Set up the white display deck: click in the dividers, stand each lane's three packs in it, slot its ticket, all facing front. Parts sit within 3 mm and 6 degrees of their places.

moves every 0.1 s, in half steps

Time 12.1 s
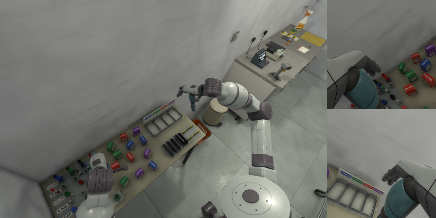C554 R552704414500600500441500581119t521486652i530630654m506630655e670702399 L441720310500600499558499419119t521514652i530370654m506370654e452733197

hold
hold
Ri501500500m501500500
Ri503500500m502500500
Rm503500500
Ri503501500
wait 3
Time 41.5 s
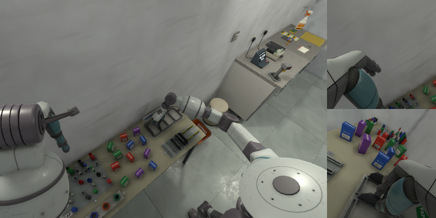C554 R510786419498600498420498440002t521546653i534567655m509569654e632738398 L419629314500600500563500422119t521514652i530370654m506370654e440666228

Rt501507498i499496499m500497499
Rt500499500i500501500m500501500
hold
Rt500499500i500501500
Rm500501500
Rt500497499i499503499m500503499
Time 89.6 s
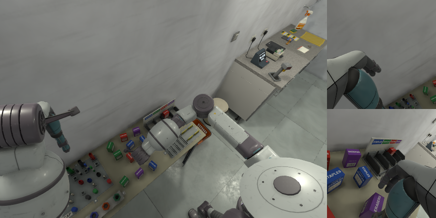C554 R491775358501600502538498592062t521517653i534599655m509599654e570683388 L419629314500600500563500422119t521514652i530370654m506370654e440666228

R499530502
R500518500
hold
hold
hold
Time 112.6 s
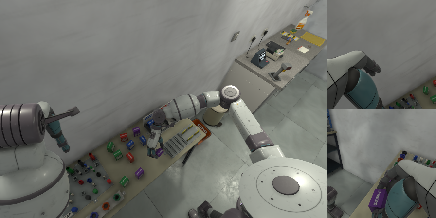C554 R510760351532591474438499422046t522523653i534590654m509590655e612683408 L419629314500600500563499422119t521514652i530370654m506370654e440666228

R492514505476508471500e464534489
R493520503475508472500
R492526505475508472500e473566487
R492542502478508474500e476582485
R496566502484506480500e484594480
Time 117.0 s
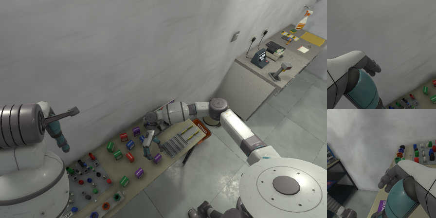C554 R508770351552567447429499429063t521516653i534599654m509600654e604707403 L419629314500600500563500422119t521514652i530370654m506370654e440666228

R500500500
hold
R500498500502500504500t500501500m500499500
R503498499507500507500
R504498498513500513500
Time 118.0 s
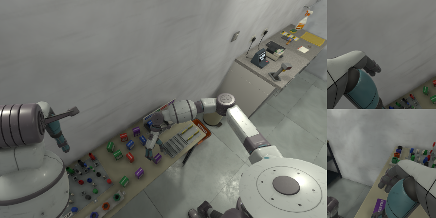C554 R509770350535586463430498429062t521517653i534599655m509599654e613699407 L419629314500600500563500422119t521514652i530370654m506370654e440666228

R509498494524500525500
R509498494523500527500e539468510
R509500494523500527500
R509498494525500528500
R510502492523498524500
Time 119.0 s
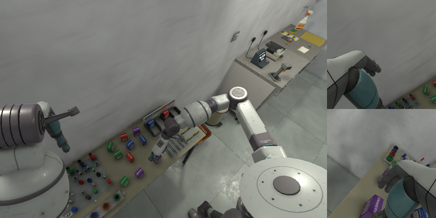C554 R511771349498600499431498428062t521517653i534599655m509599654e628686411 L419629314500600500563500422119t521514652i530370654m506370654e440666228

R500502500
hold
hold
R500516500
R499532502
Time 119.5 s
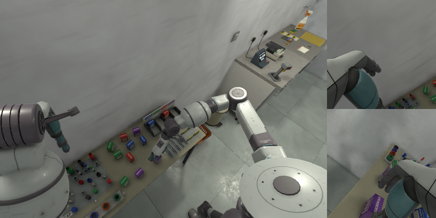C554 R511774349498600498431498428062t521517653i534599654m509599654e628687411 L419629314500600500563500422119t521514652i530370654m506370654e440666228

R500540500500502500500
R500534500
R500520500
hold
hold
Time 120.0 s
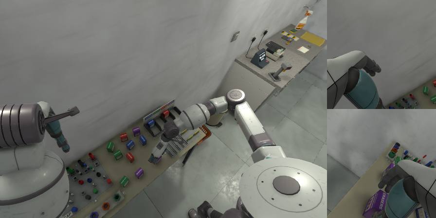C554 R511779349498600499430498429062t521517653i534599654m509599654e627691411 L419629314500600500563500422119t521514652i530370654m506370654e440666228

hold
Rt500502500i500498500m500499500
Rt500505500i500495500m500495500
hold
Rt500505500i500495500m500495500
Rt500504500i500495500m500495500
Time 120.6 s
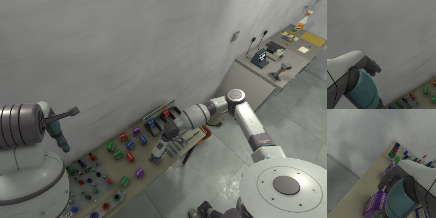C554 R511779349498600499430498429052t521521653i534594655m509594654e627691411 L419629314500600500563500422119t521514652i530370654m506370654e440666228

Rt500504500i500495500
Rt500499500i499500500m500501500
Rt500504499i500499500m500499500
Rt500508498i499498499m500498499
Rt501511498i500495499m500495499
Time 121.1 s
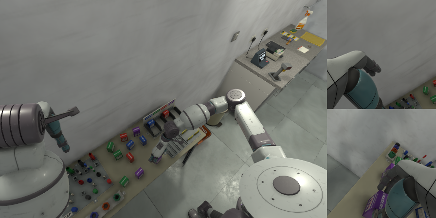C554 R511779349498600499430498429048t521523653i534592655m509593654e627691411 L419629314500600500563500422119t521514652i530370654m506370654e440666228

R500496500
R500480500i500494499m500494499
R500460500e503474502
R500440500t500509499e505462503
R502426504t500510499e511460502
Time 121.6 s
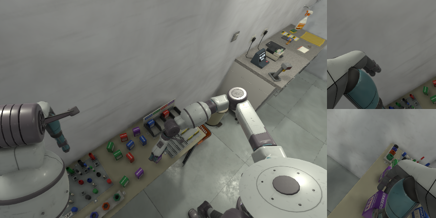C554 R511774349498600499430498429046t522524653i534591654m509591654e628687411 L419629314500600500563500422119t521514652i530370654m506370654e440666228

R506416520e527460503
R513414544e537464502
R522442573500502500500e553482503
R531474597e560502502
R534494611498502499500e561512501
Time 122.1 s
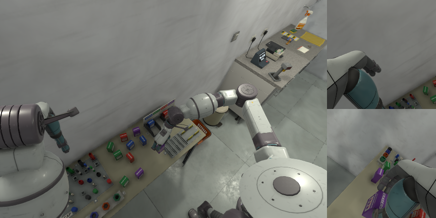C554 R515755363497600499429497429046t521524653i534591654m509591654e640680412 L419629313500600500563500422119t521514652i530370654m506370654e440666228

R533500613499502497500e552514500
R531500612501504498500e549510498
R533502609e540510497
R532500610e535508496
R532500610501504498500e525508497
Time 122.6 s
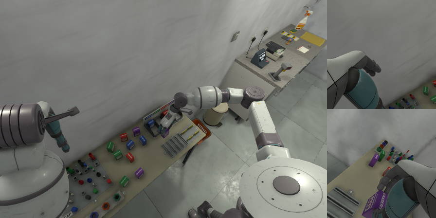C554 R524755392498600498428497431046t521524653i534591654m509591654e652684411 L419629314500600500563500422119t521514652i530370654m506370654e440666228

R534502611e523508498
R533500613e515504498
R534502611500502500500e510504499
R532500610500504500500e506504499
R532500610501504498500e497506501
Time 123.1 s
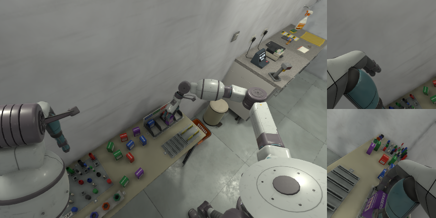C554 R533755422498600498426497433046t521524653i534591654m509591654e656686411 L419629314500600500563499422119t521514652i530370654m506370654e440666228

R531498612503504499500e489504502
R532500610e485506502
R530500609503502499500e477504502
R528508601501504498500e470506502
R526522585e468512501
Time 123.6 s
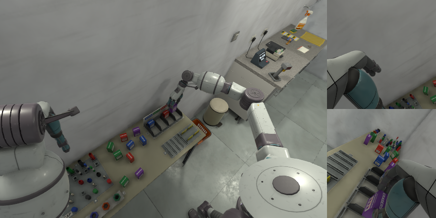C554 R542756450498600498424497435046t521524653i534591654m509591654e651688411 L419629314500600500563500422119t521514652i530370654m506370654e440666228

R515534552
R505542522
R499530502
R500512500
hold
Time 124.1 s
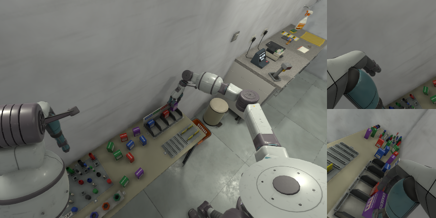C554 R544763458498600498424497435046t521524653i534591654m509591654e647692411 L419629314500600500563500422119t521514652i530370654m506370654e440666228

hold
R497516501503502502500
R494532501505502503500
R493544503505502503500
R493544503e493514500
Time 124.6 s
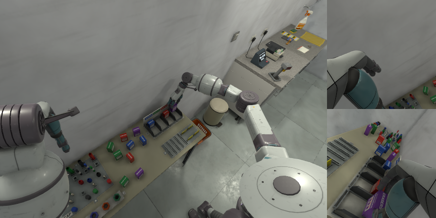C554 R543769458496600501423498436046t521524653i534591654m509591654e648695411 L419629314500600500563500422119t521514652i530370654m506370654e440666228

R498540503
R498532503
R499526502t502510499i499495500
R500522500
R500512500
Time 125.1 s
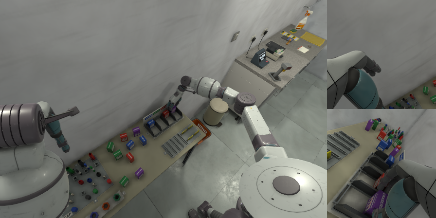C554 R542777459496600501423498436046t522524653i534591654m509591654e645698411 L419629314500600500563500422119t521514652i530370654m506370654e440666228

R500504500
hold
hold
R498500499498500499500
R498498499498498499500
R498500499
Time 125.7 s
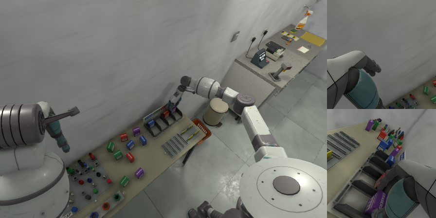C554 R542778459496600501424498436046t522524653i534591655m509591654e645698411 L419629314500600500563500422119t521514652i530370654m506370654e440666228

R500502500
Rt500510498
R501504498
hold
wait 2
Rt500505499i500498499m500498499
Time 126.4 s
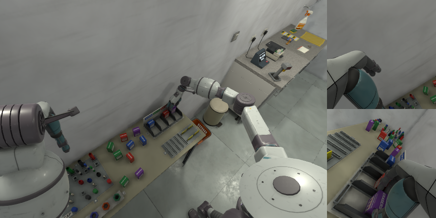C554 R542778458496600501424497436047t522523653i533591654m509591654e645699411 L419629314500600500563500422119t521514652i530370654m506370654e440666228

Rt500500501i500500501m500499500
Rt500499500i500501500m500501500
Ri500501500
Rt500500499i500501500m500501500
Rt500499500i500502500m500502500
Rt500496500i500504500m500504500
Rm500504500
Rt500498500
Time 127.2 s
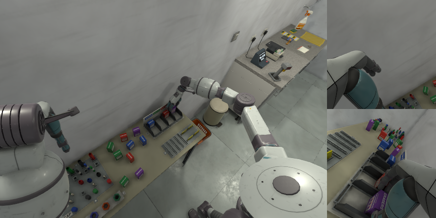C554 R542778458496600501424498435056t522519653i534596655m509596654e645699411 L419629314500600500563500422119t521514652i530370654m506370654e440666228

hold
R500490500t500501500
R500472500
R490460489498506499500
R475460468498514499500e519472503
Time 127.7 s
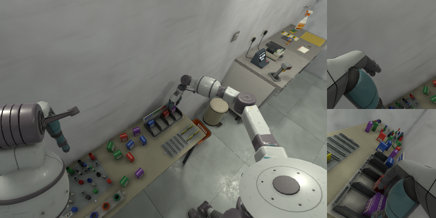C554 R542773458497600500423498437057t522519653i534596655m509597654e646697411 L419629314500600500563500422119t521514652i530370654m506370654e440666228

R460472444500522500500e527472503
R447484426500528500500e529476499
R437494415499532502500e522480499
R435498412499534502500e513480501
R435500412499534502500e503476502
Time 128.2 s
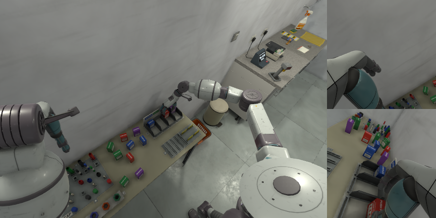C554 R528770439498600501409498458056t522519653i534597655m509597654e651690411 L419629314500600500563499422119t521514652i530370654m506370654e440666228

R435498412499534502500e492470502
R433498411499534502500e477460502
R433500411499534502500e466454502
R435500412499534502500e454448502
R439500417501532503500
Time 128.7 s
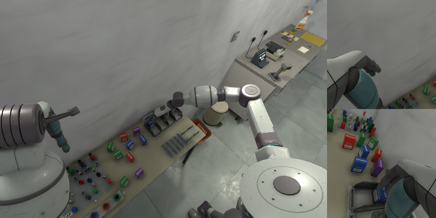C554 R511769416498600501401498488056t522520653i534597655m509597654e644679412 L419629314500600500563500422119t521514652i530370654m506370654e440666228

R441500418500532500500e446478499
R439500417500532500500e452524501
R436500417499532502500e451544500
R436502417499534502500e438538496
R433496415501536503500e424524492
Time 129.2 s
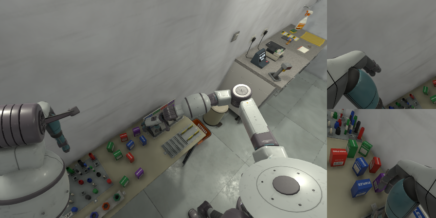C554 R496770396498600501401498514056t522520653i534597655m509597654e629682411 L419629314500600500563499422119t521514652i530370654m506370654e440666228

R433500411502536501500e413526488
R433502411500534500500e405526482
R432498412500534500500e399522476
R437504413500534500500e393522470
R436502414502534501500e389520463
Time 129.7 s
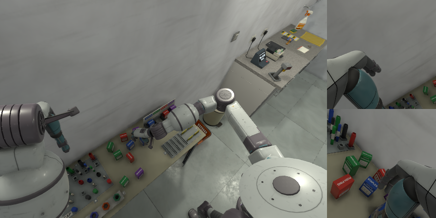C554 R479769373498600501411498545056t522520653i534597655m509597654e604688406 L419629314500600500563499422119t521514652i530370654m506370654e440666228

R436502414500534500500e389518456 L500500500
R440500419500532500500e393516452
R448502432503528499500e407516453
R462512448503520499500e430518461
R475514465500514500500e453514470
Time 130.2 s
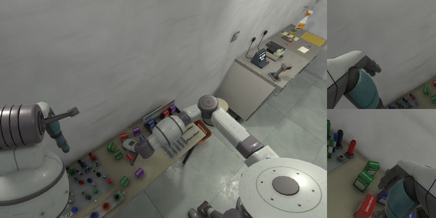C554 R463770352499600502427498569056t522520653i534597655m509597654e579692394 L419629313500600500563499422119t521514652i530370654m506370654e440666228

R489508484
R498502496
hold
hold
R500514500t500497500i500502500m500502500
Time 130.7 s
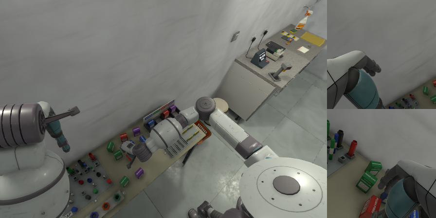C554 R462771350498600502430498571056t522520653i534597655m509597654e577693392 L419629314500600500563500422119t521514652i530370654m506370654e440666228

R497530501
R497538501i500502500m500502500
R500536500
R500532500e498514496
R500528500e498510496
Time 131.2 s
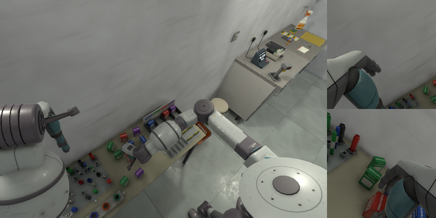C554 R461780350499600502429498571061t522517653i534599655m509599654e576698391 L419629314500600500563500422119t521514652i530370654m506370654e440666228

R500516500
hold
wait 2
Rt500504500i500496500m500497500
Rt500506500i500495500m500495500
Ri500495500
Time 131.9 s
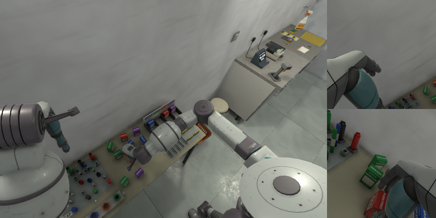C554 R461782350498600502429498571056t522520653i534596655m509596654e576699391 L419629314500600500563500422119t521514652i530370654m506370654e440666228

Rt500504500i500495500m500495500
Rt500503500i500494500m500495500
Rt500503500i500494500m500495500
Rt499500500i500499500m499500500
Rt500505499i500499499m500500499
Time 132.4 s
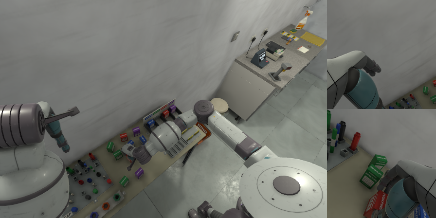C554 R461782350498600502429498571048t521522653i534590655m509591655e576699391 L419629314500600500563500422119t521514652i530370654m506370654e440666228

Rt501509499i499497499m500498499
Rt501511499i499495499m500496499
R500490500
R500472500t501510499i500493499m500494499
R500450500
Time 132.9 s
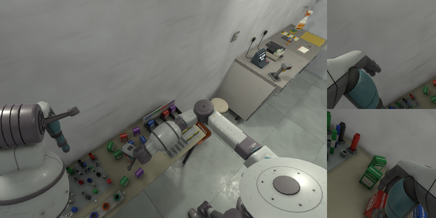C554 R461780350498600502429498571047t521524653i533591655m509592654e576698391 L419629314500600500563500422119t521514652i530370654m506370654e440666228

R500434500e503460507
R506420509500496500500e512448515
R518410523500488500500e535442527
R537426542501478498500e567452540
R555454566500470500500e597464549
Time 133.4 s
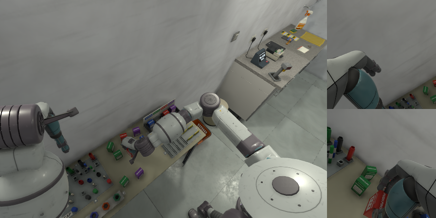C554 R465759354498600502424497565046t522524653i534590655m509591654e584686397 L419629313500600500563500422119t521514652i530370654m506370654e440666228

R567484581498464499500e616482552
R570498584498460499500e623490549
R568500583498460499500e621490541
R567504581498460499500e619490533
R566502582499460502500e613488524
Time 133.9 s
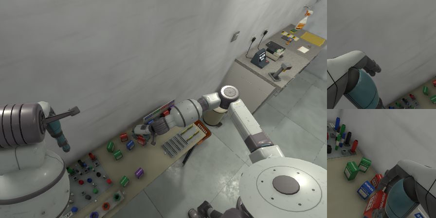C554 R483758375498600502406498535046t522524653i534590655m509591654e614682409 L419629314500600500563499422119t521514652i530370654m506370654e440667228

R568500583499460502500e605484517
R570502584498460499500
R570502584498460499500
R568502583498460499500
R567502585498460499500
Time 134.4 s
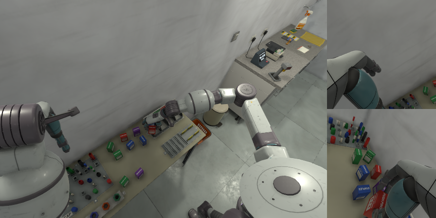C554 R500757397498600501400498499046t522524653i534590655m509591654e638680412 L419629314500600500563500422119t521514652i530370654m506370654e440666228

R565502584498462499500
R566502582498462499500e553530498
R568502583498460499500e542532498
R568502583500460500500e533532497
R566502582500460500500e521528497
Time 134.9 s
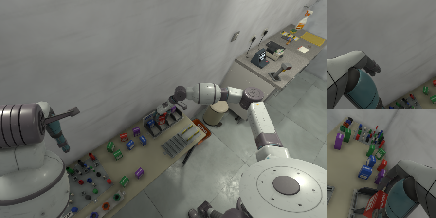C554 R518757418497600500407497464046t522524653i534590655m509591654e652687411 L419629314500600500563500422119t521514652i530370654m506370654e440667228

R566502582499460497500e509522496
R564508578499462497500e496520500
R558518572499466497500e490520501
R544532554499474497500e486520500
R522544528499486497500e487520499
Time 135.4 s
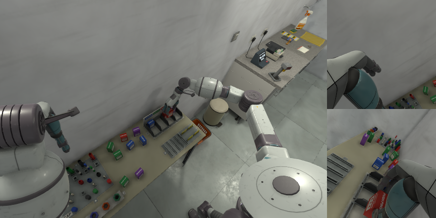C554 R533760437497600498423497436046t522524653i534590655m509591654e652693411 L419630314500600500563499422119t521514652i530370654m506370654e440667228

R506538509
R500524500
hold
hold
hold
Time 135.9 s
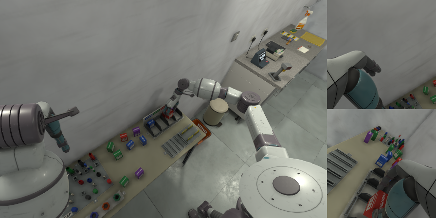C554 R534765438498600498424497435046t522524653i534590655m509591654e651695411 L419629314500600500563500422119t521514652i530370654m506370654e440666228

hold
R498516503503502499500
R495532504
R493544503503502499500
R495546504
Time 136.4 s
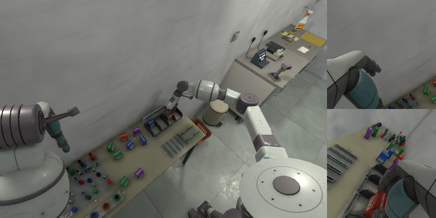C554 R533772439498600500423499436046t522524653i534590655m509591654e650698411 L419629314500600500563500422119t521514652i530370654m506370654e440666228

R498540503e491514499
R499534502e493510500
R497526501e494508498
R500524500
hold
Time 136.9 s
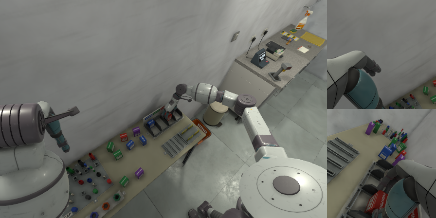C554 R533780439498600500423499436046t522524653i534590655m509591654e648701410 L419629314500600500563500422119t521514652i530370654m506370654e440666228

hold
R500502500
R500502500
hold
R501500498
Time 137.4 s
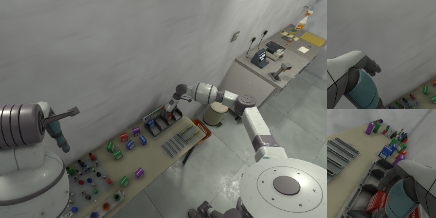C554 R533780439498600500423499436046t522524653i534590655m509591654e647701410 L419629314500600500563500422119t521514652i530370654m506370654e440666228

R499498497499500502500t502511498m500496499
R498500499
R500502500
R500502500
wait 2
R500504500t500505500i499497500m500498500
Rt500501500i500500501m500499500
Rt500499500i500501500m500501500
hold
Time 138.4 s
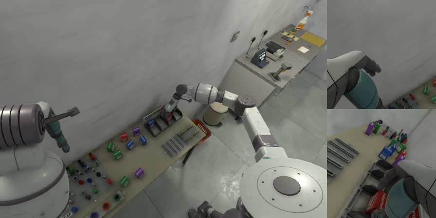C554 R533780439497600500423498436049t522522653i534591655m510592654e648702410 L419629314500600500563500422119t521514652i530370654m506370654e440666228

Rt500499500i500501500m500501500
Ri500501500m500502500
Rt500495500i500506500m500506500
Rt500493500i500507500m500507500
Rt500495500
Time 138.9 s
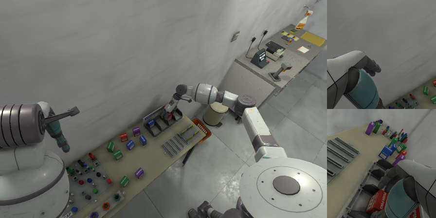C554 R533781439498600500423498436060t522517653i534598655m510598654e648702410 L419629314500600500563500422119t521514652i530370654m506370654e440666228

Rt500499500
hold
hold
R500488500
R500470500
R495454490t499500500
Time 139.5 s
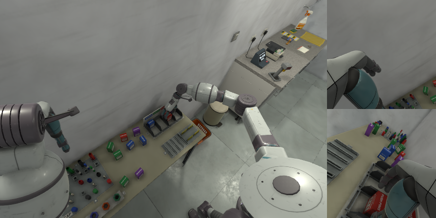C554 R533778439497600500423498436062t522517653i534599655m510599654e648701410 L419629314500600500563500422119t521514652i530370654m506370654e440666228

R485450467e507472504
R474460441500498500500e502474504
R463476417500496500500e496484502
R457490404498496499500e487494501
R454498397498496499500e480498502
